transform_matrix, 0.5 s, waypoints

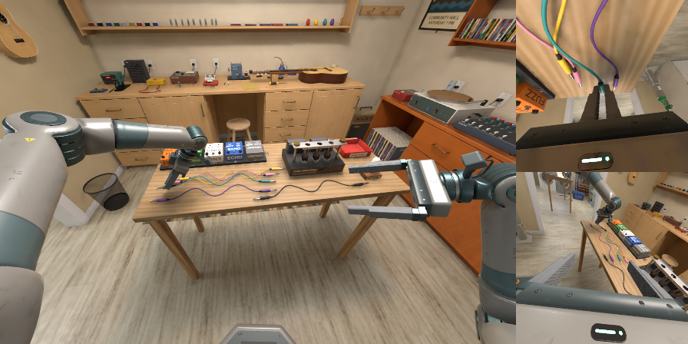R 461 -249 239, 35 84 -42, 94 -32 13, 128. L 641 393 53, -14 60 -79, -97 -24 -1, 13. Camera 139 1 579, 75 2 -67, 2 -100 0
right matrix: 0.024 0.938 0.346 0.461 0.440 -0.320 0.839 -0.249 0.898 0.132 -0.420 0.239; gripper: 0.128
left matrix: 0.197 -0.970 -0.143 0.641 -0.763 -0.243 0.599 0.393 -0.616 -0.009 -0.788 0.053; gripper: 0.013

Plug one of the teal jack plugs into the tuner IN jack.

right matrix: 0.023 0.938 0.346 0.461 0.440 -0.320 0.839 -0.249 0.897 0.133 -0.420 0.239
left matrix: 0.458 -0.888 0.034 0.713 -0.870 -0.441 0.220 0.353 -0.180 -0.130 -0.975 0.134; gripper: 0.000
